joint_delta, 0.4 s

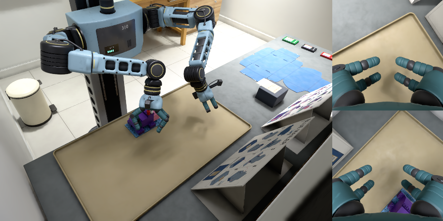R joints 111 24 -112 95 -98 88 26, 544 -143 173, 33 -36 -87, -73 -68 0, 60, tips 19 -38 120, 19 38 120, -19 38 120, -19 -37 120. L joints 104 29 -120 93 -104 83 34, 550 220 89, 25 43 -87, 86 -50 0, 26, tips 19 21 109, 19 -21 109, -19 -21 109, -19 21 109. Torso joints 618. Base. Camera 987 -468 805, -53 48 -70, 64 77 4

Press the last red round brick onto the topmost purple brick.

R499503495490491489481501t500500500i500500500m500500500r500500500 L500500500500500500500499t500500500i500500500m500500499r500500500 B500500500
